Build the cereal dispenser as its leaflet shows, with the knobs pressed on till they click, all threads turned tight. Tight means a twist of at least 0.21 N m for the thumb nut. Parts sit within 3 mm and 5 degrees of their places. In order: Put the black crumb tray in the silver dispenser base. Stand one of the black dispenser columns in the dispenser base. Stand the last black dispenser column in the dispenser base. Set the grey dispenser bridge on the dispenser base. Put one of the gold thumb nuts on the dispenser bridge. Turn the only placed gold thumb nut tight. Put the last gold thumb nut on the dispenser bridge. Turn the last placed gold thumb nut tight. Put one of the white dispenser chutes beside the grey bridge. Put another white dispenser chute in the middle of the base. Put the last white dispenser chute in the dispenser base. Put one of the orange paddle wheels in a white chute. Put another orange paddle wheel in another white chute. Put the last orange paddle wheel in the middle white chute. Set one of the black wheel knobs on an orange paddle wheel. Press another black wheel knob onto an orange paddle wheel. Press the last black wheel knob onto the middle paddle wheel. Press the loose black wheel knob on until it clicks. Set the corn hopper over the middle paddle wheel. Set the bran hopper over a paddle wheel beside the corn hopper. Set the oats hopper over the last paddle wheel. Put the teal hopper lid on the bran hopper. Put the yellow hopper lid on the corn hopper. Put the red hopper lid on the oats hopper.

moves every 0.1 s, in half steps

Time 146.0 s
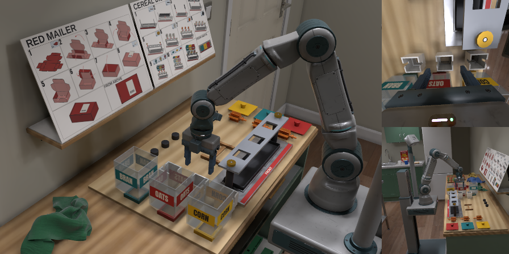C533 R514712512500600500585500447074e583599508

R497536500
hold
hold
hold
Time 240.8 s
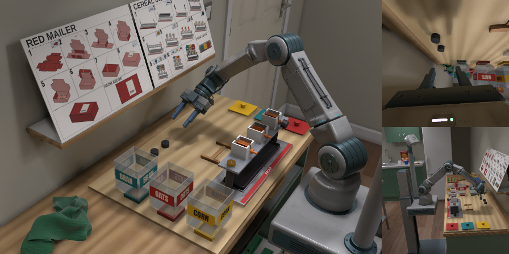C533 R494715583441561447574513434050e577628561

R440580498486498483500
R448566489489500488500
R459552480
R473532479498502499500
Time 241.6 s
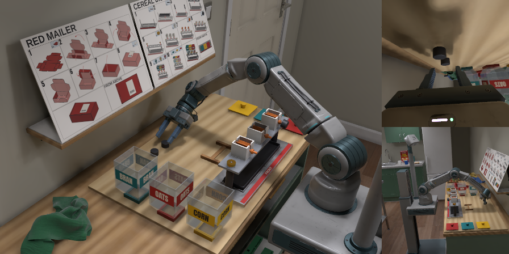C533 R482731580447561441575500434050e565645564

R488512487
R474526472
R466536463
R471534467
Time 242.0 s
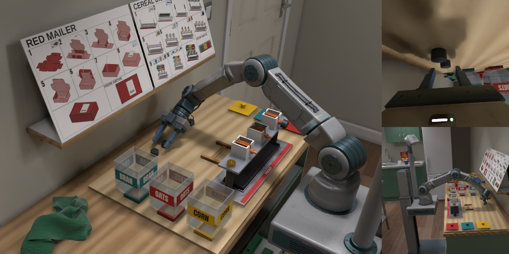C533 R478735576448561441575500434050e562647563

R477526475
R483520480
R491510489
R498504496
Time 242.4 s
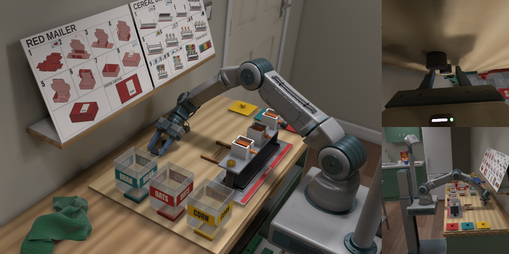C533 R474740571448561441575500434050e559650562

hold
R500500500500500500460
R500498500500500500460
R500498500500500500461
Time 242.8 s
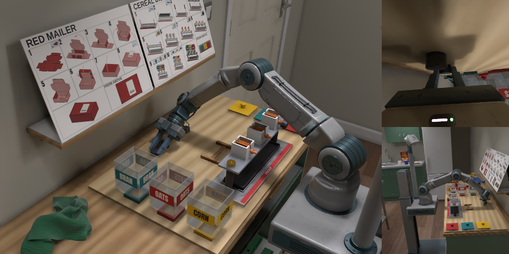C533 R474740571447561441575500434031e559650562

R500500500
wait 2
R504480498503500500500
R514462493507496501500
R537458479520486501500
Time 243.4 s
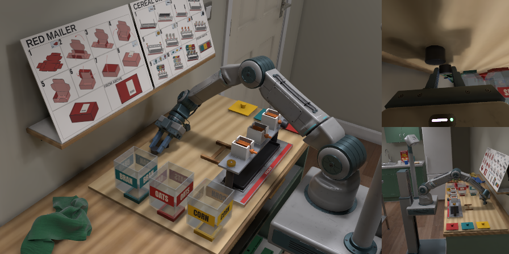C533 R475736571448562442575502434031e561646561

R561470463534476503500
R582476452544468504500
R591474447547464504500
R587472449550462504500
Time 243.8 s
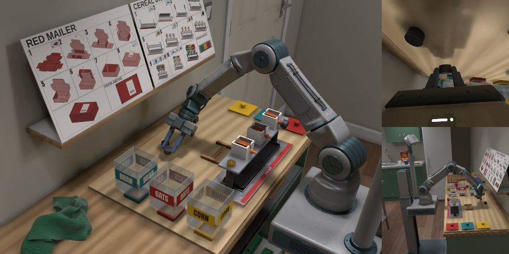C533 R490730563456576451586520453031e568627551

R578464456551460502500
R564452466553460503500
R549442474553462503500
R534430482556464503500
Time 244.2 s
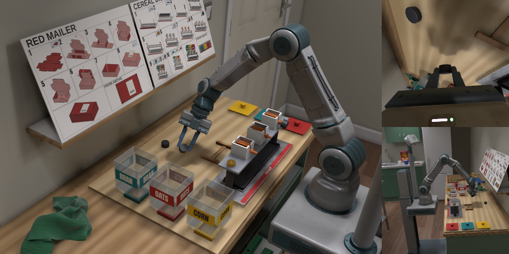C533 R503721555464589471593533487031e578610535

R524420491558464503500
R513412498560464502500
R509408502561466500500
R506406502561466497500
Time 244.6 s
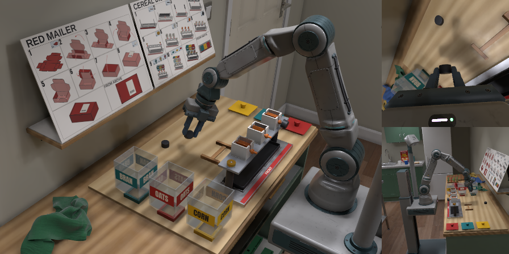C533 R507704554467594500591532525031e589599517

R510410498559468496500
R519430487559468493500
R529452472559470490500
R532472464550476491500
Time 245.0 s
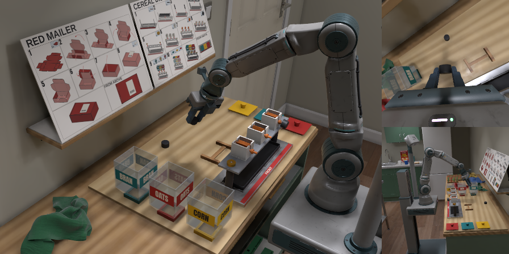C533 R510690552467589531583512554031e601594505

R529484467538482493500
R519494482522490496500
hold
hold
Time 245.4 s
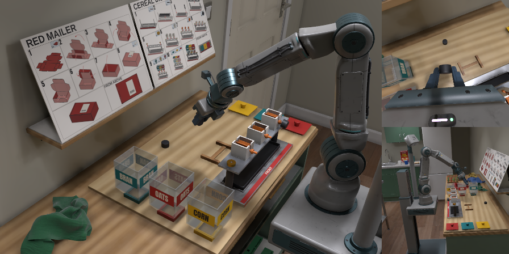C533 R514688547467584544579499562031e606593502

hold
hold
R500500500 B496500500
B485500500
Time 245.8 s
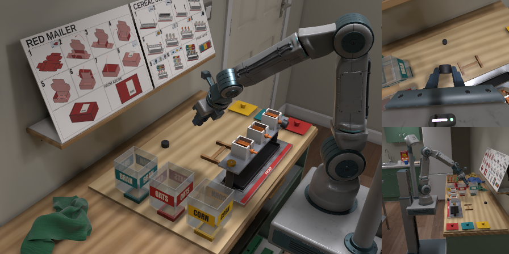C533 R514688547467584544579499562031e606593502

B470500501
B454500504
B444499507
B438499507
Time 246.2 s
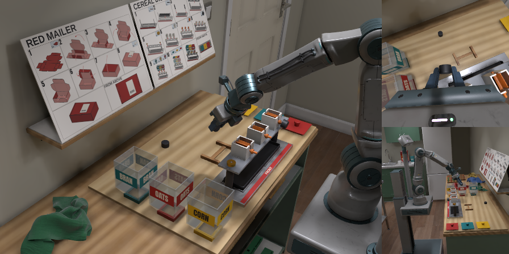C533 R530688536467584544579499561031e619593493

B440499506
B446499503
B457499503
B471499502
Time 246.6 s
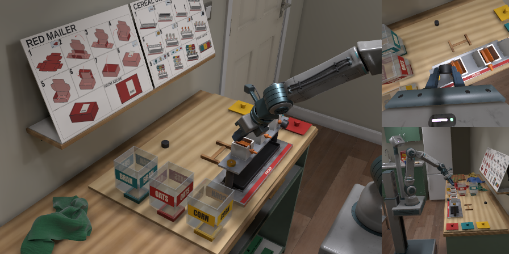C533 R547688524467584544579499562031e638593480

hold
hold
hold
hold
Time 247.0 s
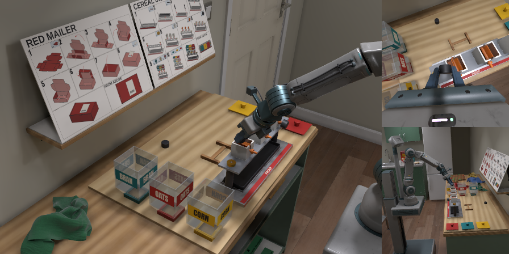C533 R547688523467584543578499562031e640593479

hold
hold
hold
hold
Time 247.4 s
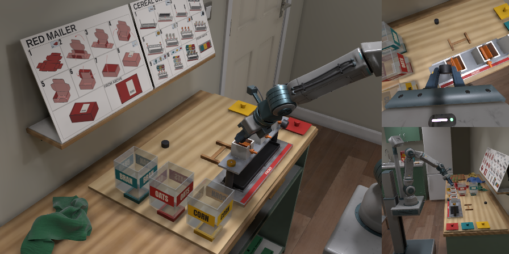C533 R548688523467584543579499562031e640593479

hold
R501500498501498498500 B500500500
R515500489511494494500
R530500478525488487500
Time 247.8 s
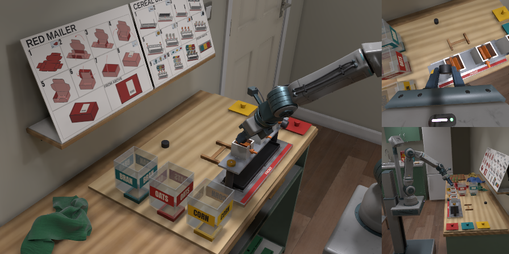C533 R549688522468583546577494564031e641592478

R543498469538480478500
R549498466546476471500
R550500464547474467500
R549508466547476464500
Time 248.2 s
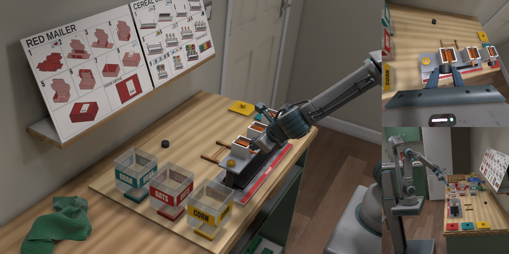C533 R559688515474571565560459568031e644592476

R543520469547478461500
R537530476546480463500
R522534493532486472500
R509530511516494485500
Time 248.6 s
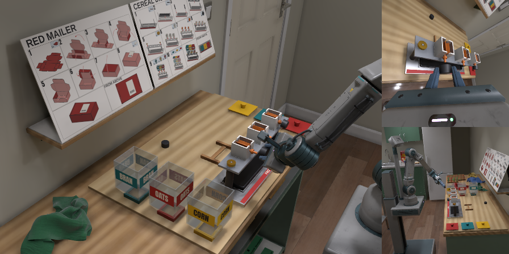C533 R565693511479557580540431560031e636593473

R502518515505498494500
hold
hold
R500500500
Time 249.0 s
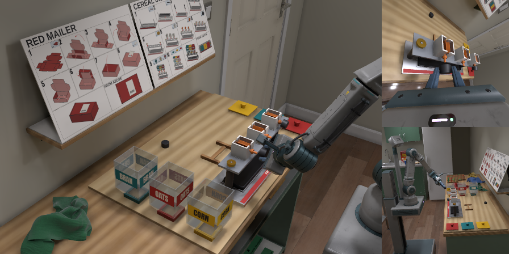C533 R565695513480556580539429559031e633594473

hold
R502508507
R507522522
R508536536
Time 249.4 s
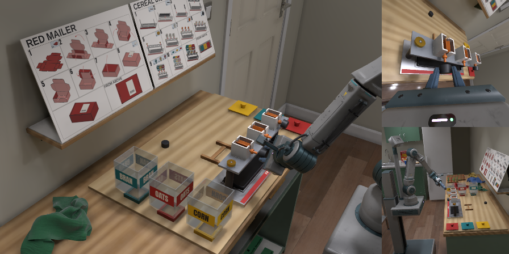C533 R566698515480556580539429559031e632594473

R508542542
R501532535500498500500
R492518527
R484506518
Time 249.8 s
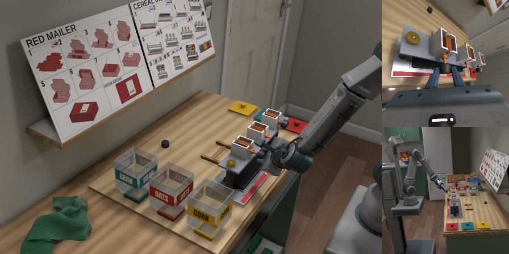C533 R566703522479556580538429559031e626596474

R481500513
R486500509
hold
R499500502
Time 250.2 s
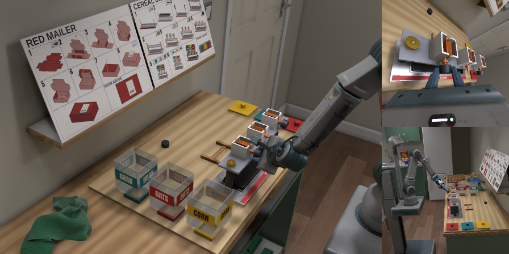C533 R563703524479556580538429559031e624597475

hold
hold
R496500502
R490500505
R488500508
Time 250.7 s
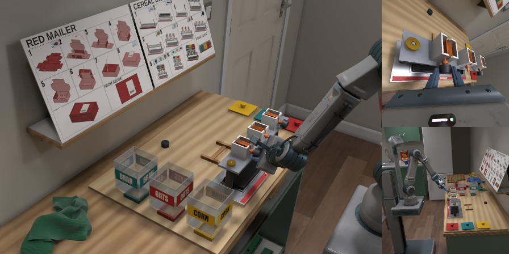C533 R562703524479556580538429559031e623597475

R489500509
hold
hold
hold
R503500497
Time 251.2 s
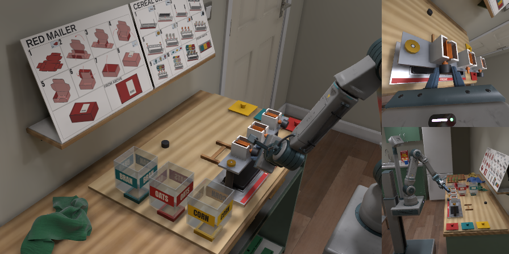C533 R562703525480556580538429559031e622597475

R509500492
R511500494
hold
hold
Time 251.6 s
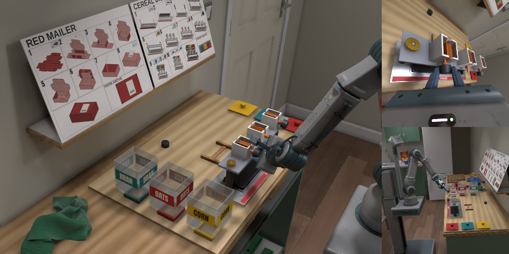C533 R563703524479556580539429559031e623597475

hold
R499500502
R495500503
hold
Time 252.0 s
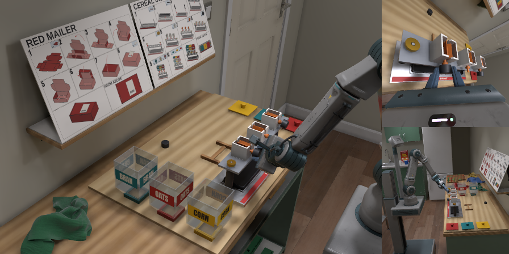C533 R562703524479556580538429559031e623597475

hold
hold
R500498500500500500517
hold
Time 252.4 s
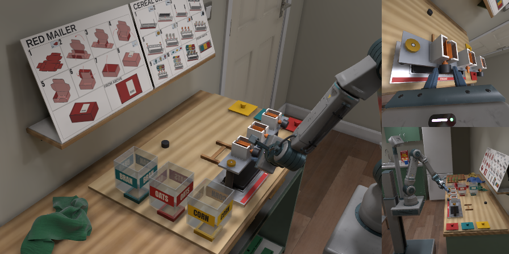C533 R562703524479556580538429559048e623597475

hold
hold
R501498496
R506488481
R509472463
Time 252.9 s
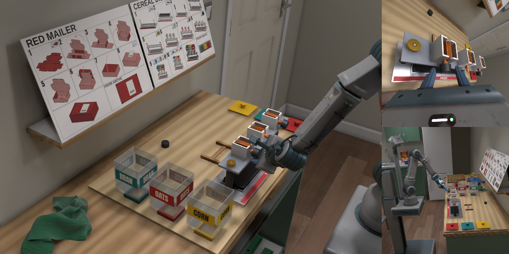C533 R563702522479556580538429559048e624596475

R508458457501496496500
R501446466501492490500
R480430496504482477500
R456416523503472466503
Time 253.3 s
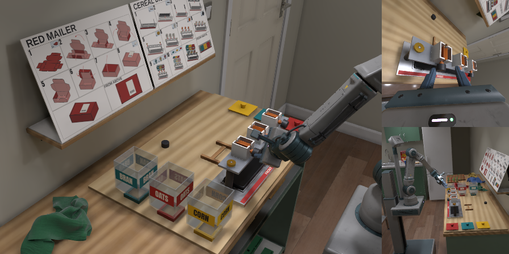C533 R561690518478557579525425561048e634594474

R441424544506466460500
R430442553507464458500
R420470561508464457500
R409488567508464457500
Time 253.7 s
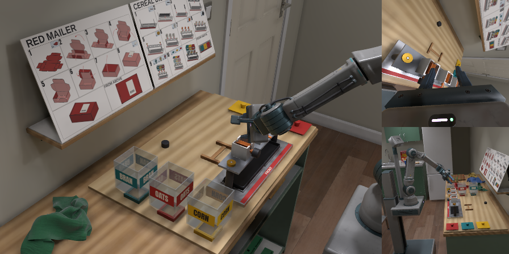C533 R546679529477561576488421560051e634594477

R406500571510462458500
R406500571511462460500
R407502570514464459500
R407504570516464458500
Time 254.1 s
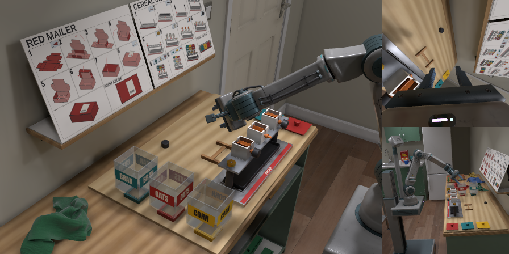C533 R527679543476562575452425546051e619599481

R409514567516464458500
R418526564514464457500
R426544557516464458500
R431560551516462458500
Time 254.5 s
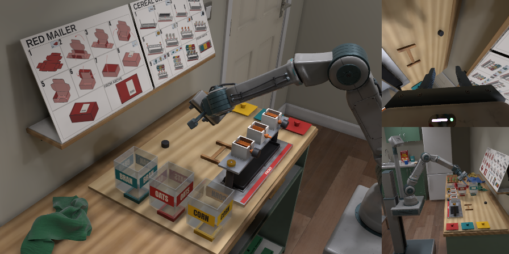C533 R511685556476562575423441524051e603608488

R438578544516462458500
R443588541514464457500
R449600537514464457500
R451602537516464458500
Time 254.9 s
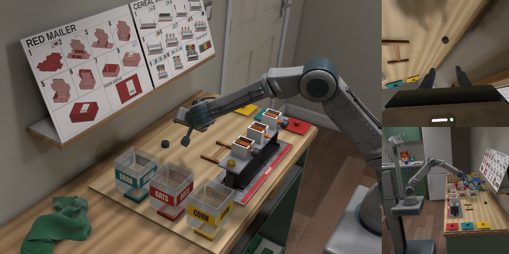C533 R500703564476562575406466498051e589621495

R453602536514464459500
R453600536514464459500
R456594538513468464500
R463584539511474470500
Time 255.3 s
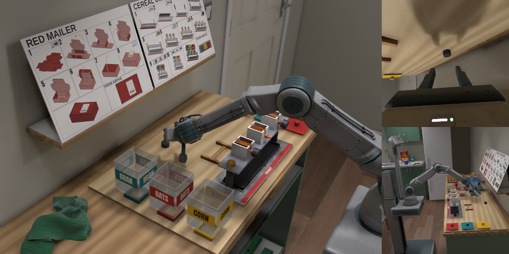C533 R491722572475561575404494474051e577637501

R470566540506484481500
R480548538
R490524526501498498500
R496508510
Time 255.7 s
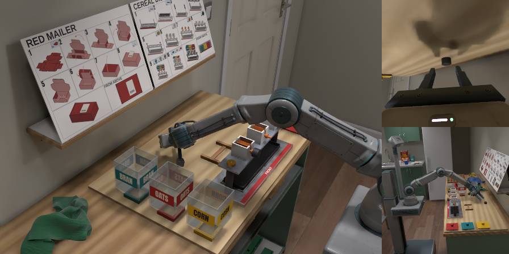C533 R488731578476562575405501469051e573649507

hold
hold
hold
R494514510
R487528524
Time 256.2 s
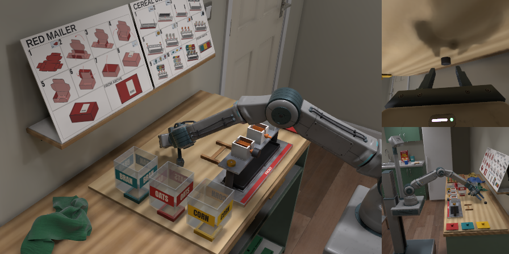C533 R487731578475561575405500469051e572650507

R485538535
R487532536
R489524530
R492520522
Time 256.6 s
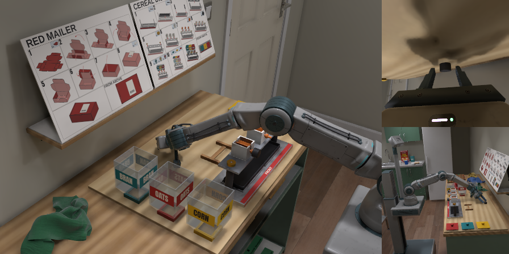C533 R484738585476562575405500469051e570660511

R497510513
hold
hold
R500500500500500500460
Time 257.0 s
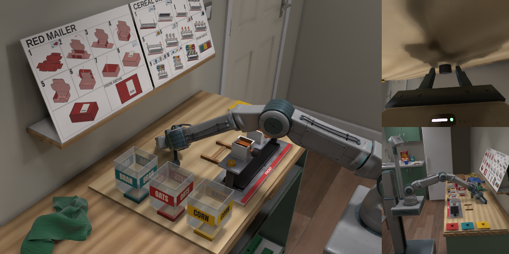C533 R484739587475562575405500469051e570662512

R500500500500500500460
R500500500500500500460
R500500500500500500490
R500500500500500500490
R500500500500500500490
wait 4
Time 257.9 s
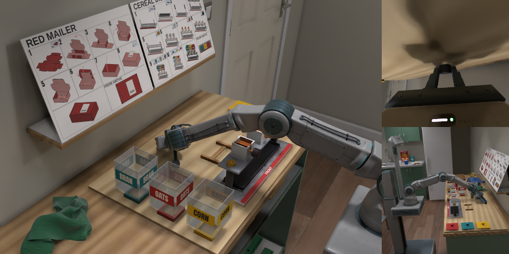C533 R484739587475561575405500469031e570662512

R504478498497500503500
R508456497493504505500
R525434493482514511500
R540432487469524518500
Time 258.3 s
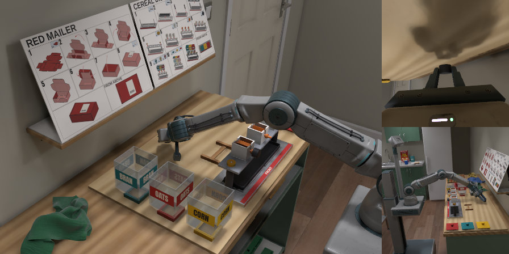C533 R487731586476566571404493475031e573655513

R553424482459532523500
R559420478455538521500
R561420476453542520500
R561420476454546519500
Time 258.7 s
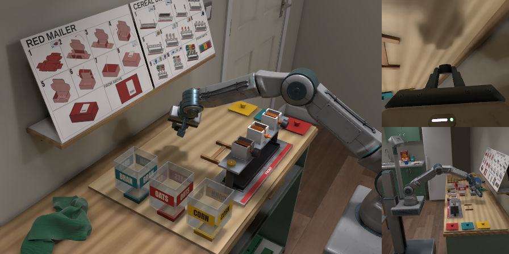C533 R498715582481582555404474506031e584638518

R562420477456548514500
R564420476457548513500
R564422476457548513500
R568428474460550513500
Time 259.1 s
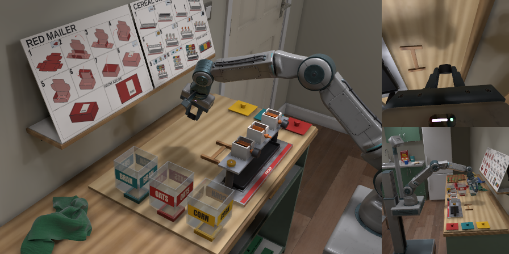C533 R511699577487593534415472545031e596627521

R572438475463552515500
R576448474466552518500
R582458473469552521500
R586468472469552523500
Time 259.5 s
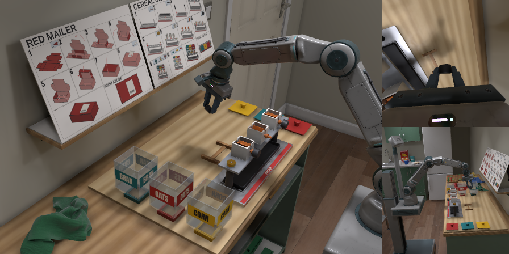C533 R526689571484597518441476577031e609615520

R589480471471552527500
R592486471471552530500
R597492471470550532500
R597496471468550533500
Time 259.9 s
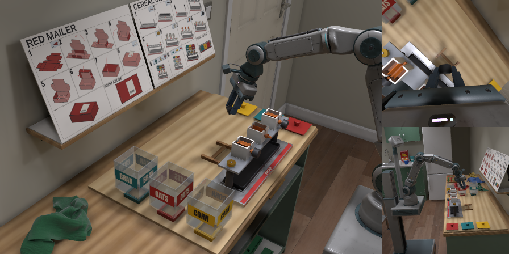C533 R545687565467594507477485596031e629603513

R599498469467548532500
R597498471465548531500
R597496471461546530500
R597496471458546530500
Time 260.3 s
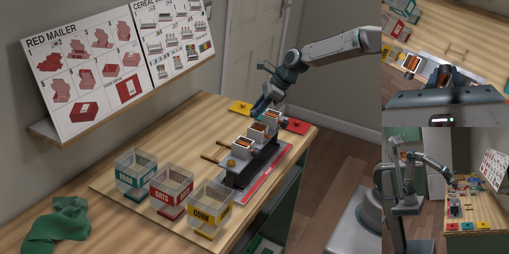C533 R565686559448585499511508599031e645596502

R599496469457544528500
R599496469455542527500
R597494471451540526500
R593498473451538526500
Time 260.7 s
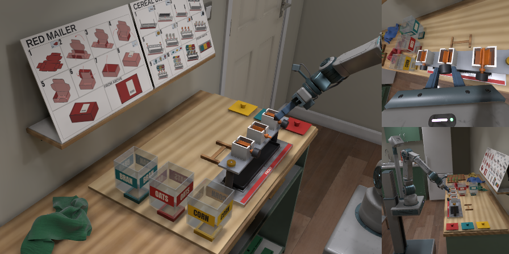C533 R585685553431572492534542584031e651593491

R572518478449534527500
R544538486452530527500
R508550494464522519500
R486544495478512510500
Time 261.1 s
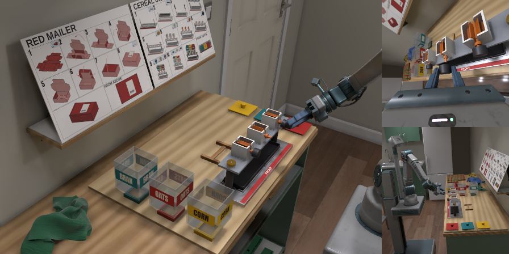C533 R592693550419557488539569561031e655594498

R481526494490504505500
hold
R500502500
hold
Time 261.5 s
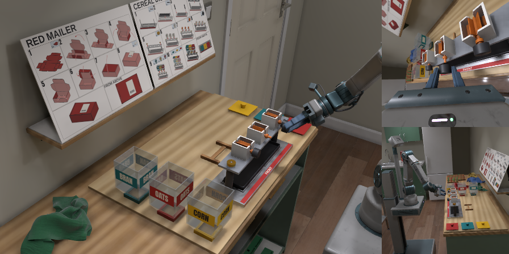C533 R590695550418555487539571559031e655595503

hold
R488514489
R474530478
R466542473
